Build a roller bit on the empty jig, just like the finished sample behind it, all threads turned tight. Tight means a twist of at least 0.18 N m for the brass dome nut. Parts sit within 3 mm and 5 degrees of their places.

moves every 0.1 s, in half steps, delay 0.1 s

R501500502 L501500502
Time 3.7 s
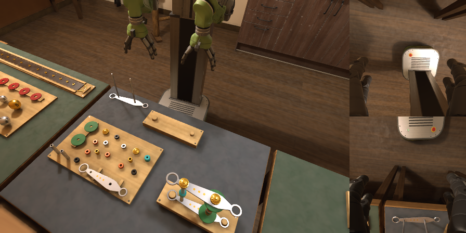C550 R458636472500600500594500466126t518426647i518574647m482574647r482426647e466601543 L529635450500600500406500534127t518574647i518426647m482426647r482574647e561600515

R501494502 L501494502
R501482502e500482500 L501482502e500482500
R501466502e500468500 L501466502e500468500
R501452502e500458500 L501452502e499460498
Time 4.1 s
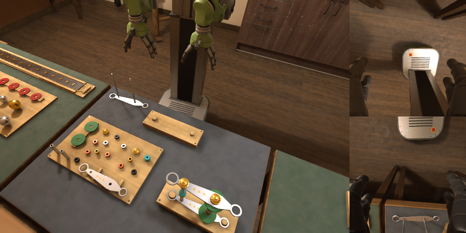C550 R458633472500600500594500466126t518426647i518574647m482574647r482426647e466599543 L529633450500600500406500534127t518574647i518426647m482426647r482574647e561599515

R498450501e500456500 L501450502e499458498
R498454501e500456500 L498454501e499456498
R501454502e501458502 L498454501e500458500
R501454502e501458502 L501454502e501456502
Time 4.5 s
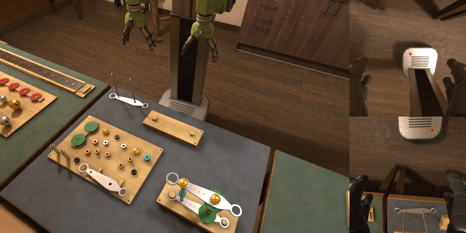C550 R457621472500600500594500466126t518426647i518574647m482574647r482426647e466587543 L529621450500600500406500534127t518574647i518426647m482426647r482574647e561587514

R501454502e500458500 L501454502e501456502
R501460502e500458500 L501460502e501458502
R501470502e500468500 L501470502e501464502
R501486502e500484500 L501486502e501482502
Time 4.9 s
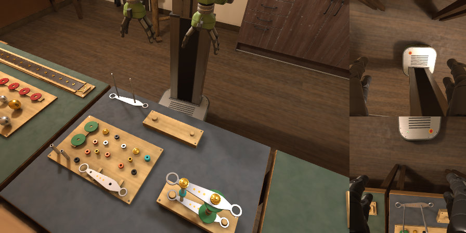C550 R458613472500600500594500466126t518426647i518574647m482574647r482426647e466578543 L529612450500600500406500534127t518574647i518426647m482426647r482574647e561577515

hold
hold
hold
hold
R498498485 L498498485500498500500
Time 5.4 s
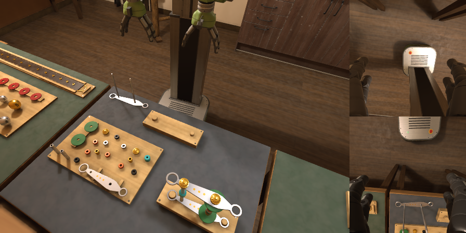C550 R458613472500600500594500466126t518426647i518574647m482574647r482426647e466577543 L529612450500600500406500534127t518574647i518426647m482426647r482574647e561577515

R495498464 L496498465500496500500
R493498432 L494500434500494500500
R490500407 L491500408500492500500
R485500398 L489500396498490501500
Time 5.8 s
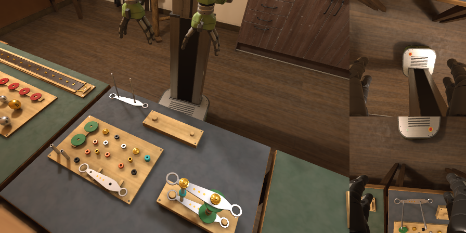C550 R457612464500600501594500466126t518426647i518574647m482574647r482426647e465577535 L529612443500600500405500531127t518574647i518426647m482426647r482574647e558577508

R480500405 L492498398498488501500
R472500435497496499500e487490441 L512498417498486501500
R462500474 L537496440497482499500
R452502521496494500500 L568494461497476499500
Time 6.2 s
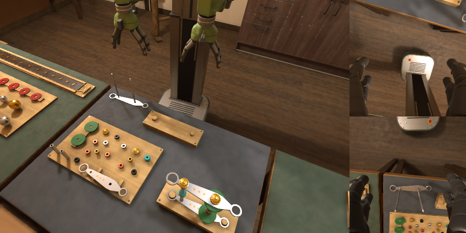C550 R452613444500600502595500467126t518426647i518574647m482574647r482426647e462575516 L528613421500600501403500523127t518574647i518426647m482426647r482574647e552576490

R443504558497492502500 L591496478497472499500
R439506583498492501500 L603496487497470499500
R442508588500492500500 L605498490497470499500
R448508583501492502500e505508557 L607500494498468501500
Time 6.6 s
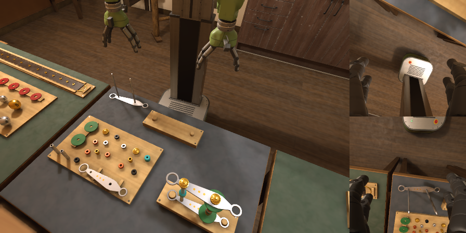C550 R440614454500600499596499472126t518426647i518574647m482574647r482426647e461576524 L546612414500600500400500503127t518574647i518426647m482426647r482574647e556576486

R456508572501494502500e507512544 L605500497500470500500
R469506550503496501500e505512529 L595498501501472497500e514496496
R481502532 L580498507501476497500e520492502
R491500517501498502500 L558498508499484498500
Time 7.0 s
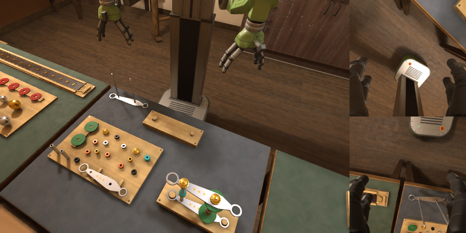C550 R431616469500600499597499477126t518426647i518574647m482574647r482426647e462579535 L568612413499600500402499480127t518574647i518426647m482426647r482574647e562576485

L534498506499490498500
L515500505
hold
hold
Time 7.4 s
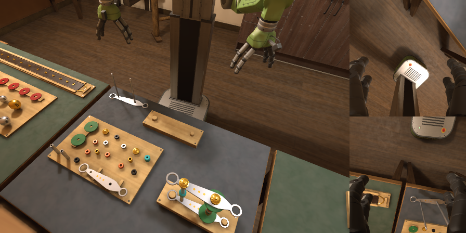C550 R430616471500600500598500478126t518426647i518574647m482574647r482426647e462579536 L577612414500600500404500472127t518574647i518426647m482426647r482574647e564575486

L498498501
R499500503
hold
hold
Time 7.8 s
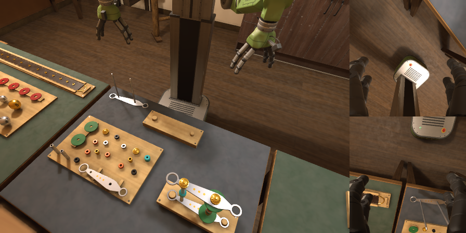C550 R430616471500600500597500478126t518426647i518574647m482574647r482426647e462579536 L577612414500600500404500472127t518574647i518426647m482426647r482574647e564575486

L500496504
hold
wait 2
B502502499
B509507497
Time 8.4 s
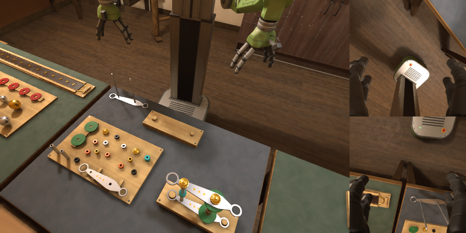C550 R430616471500600500597500478126t518426647i518574647m482574647r482426647e462579536 L577612414500600500404500472127t518574647i518426647m482426647r482574647e564575486

B518515495
B527524492
B535530490
B542535488
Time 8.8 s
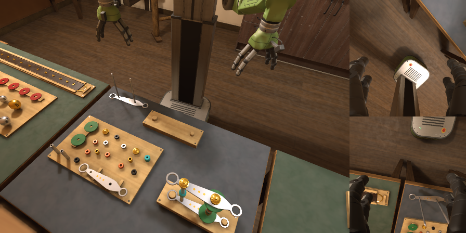C550 R431616465500600499597500476126t518426647i518574647m482574647r482426647e465579528 L577611407500600499404500473127t518574647i518426647m482426647r482574647e566575477

B547539487
B549541486
B549541486
B546539487
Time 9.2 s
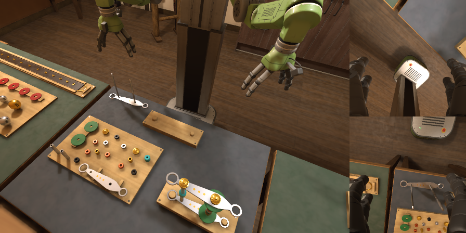C550 R438616442500600500596500473126t518426647i518574647m482574647r482426647e473579506 L582612378500600500403500477127t518574647i518426647m482426647r482574647e572575451

B542536488
B537531489
B531525491
B522519493
